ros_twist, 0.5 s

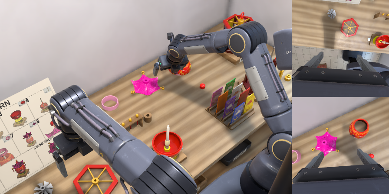R 665 -265 127, 40 -16 -90, -37 -93 0, 110. L 377 321 341, 0 0 -100, 0 -100 0, 110. Base. Camera -161 541 1160, 53 -44 -72, -64 -77 -1

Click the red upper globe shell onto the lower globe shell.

right_twist: {linear: {x: 0.092, y: -0.201, z: -0.064}, angular: {x: -0.07, y: -0.15, z: -0.19}}
right_gripper: {position: 0.110}
left_twist: {linear: {x: 0.000, y: 0.000, z: 0.000}, angular: {x: 0.00, y: 0.00, z: 0.00}}
left_gripper: {position: 0.110}
cmd_vel: {linear: {x: 0.000, y: 0.000}, angular: {z: 0.000}}
